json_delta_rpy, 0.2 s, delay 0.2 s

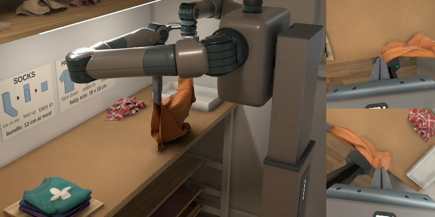R 392 -201 288, 0 0 -100, 49 -87 0, 4. L 395 49 250, 0 0 -100, -2 -100 0, 2. Base. Camera -458 1507 892, 46 -81 -37, -87 -49 -1

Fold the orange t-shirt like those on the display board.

{"right": {"grip": 0.05}, "left": {"grip": 0.00}}
